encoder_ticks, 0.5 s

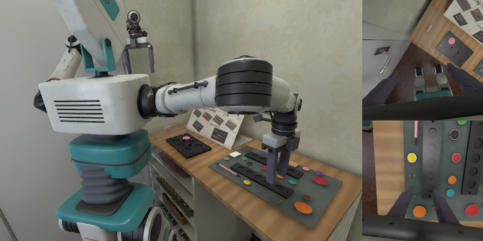R joints 71 140 -91 115 -82 71 -70, 88 -600 79, 1 0 -100, 69 -72 0, 52. L joints 135 6 -99 57 -49 111 -125, 439 37 436, 0 0 -100, 0 -100 0, 128. Torso joints 350. Base. Camera -470 -430 480, 91 26 -33, 25 -97 -7
2852,3640,1014,3356,1120,2860,1248,52,3588,2116,926,2693,1490,3314,628,128,350,0,0,2048

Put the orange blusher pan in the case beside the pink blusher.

2894,3645,931,3173,1132,2846,1048,52,3588,2117,925,2696,1489,3313,628,128,351,0,0,2048
